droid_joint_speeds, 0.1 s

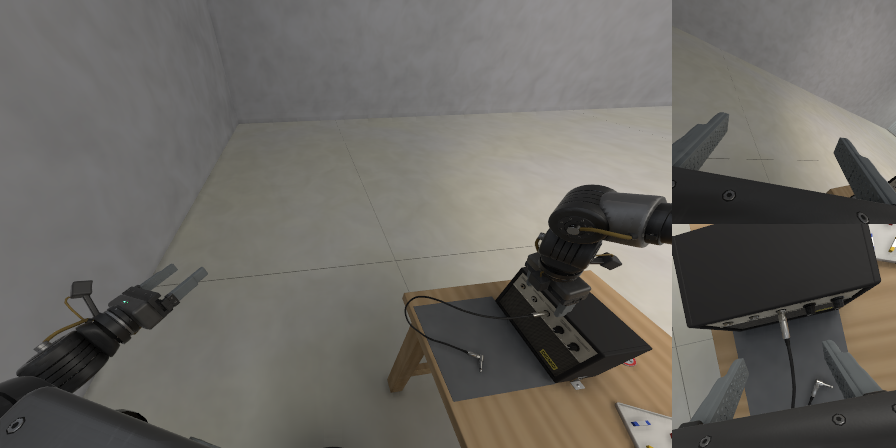R joints 104 36 -124 92 -76 -7 32, 580 -408 248, 14 -33 -93, -93 -37 -1, 78. L joints -44 28 45 143 -26 -8 -106, 366 427 348, 98 -16 -7, -13 -93 34, 110. Torso joints 910. Base. Camera 132 21 765, 74 19 -65, 24 -97 0

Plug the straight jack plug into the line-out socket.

[0.13, -0.05, -0.11, 0.09, 0.03, 0.09, 0.10, 0.20, 0.00, 0.00, 0.00, 0.01, 0.00, -0.01, 0.00, 0.00, -0.001, 0.000, 0.000, 0.00]
